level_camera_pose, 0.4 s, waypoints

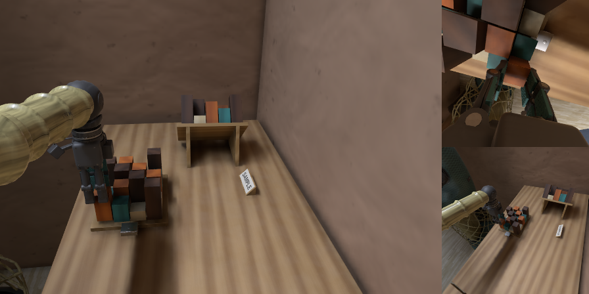R -286 492 690, 1 100 1, 16 1 -99, 37. Base. Camera 591, 1 47 88, 100 -3 0
R428623423501600501516501401037 B500500500

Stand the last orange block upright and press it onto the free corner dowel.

R428627422500600501516501401027
